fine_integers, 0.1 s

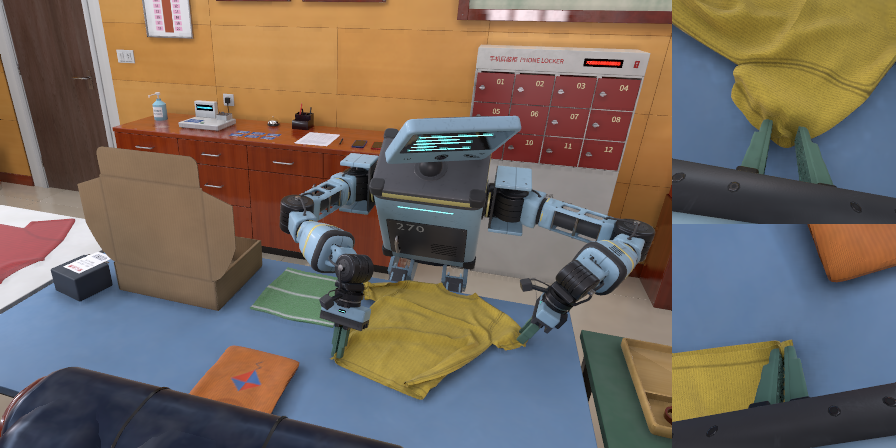R 691 -117 780, 37 -6 -93, -15 -99 1, 4. L 467 314 778, -6 -42 -91, -99 16 -1, 27. Base. Camera 1572 163 1536, -87 -28 -41, -32 95 1
69054,-11712,78004,30388,-2288,5893,372,46664,31374,77847,18006,-21287,4074,2708,0,0,0

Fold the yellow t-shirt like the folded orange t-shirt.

69071,-11724,77989,30387,-2296,5893,484,46708,31239,77547,18007,-21278,4071,3008,7,6,0
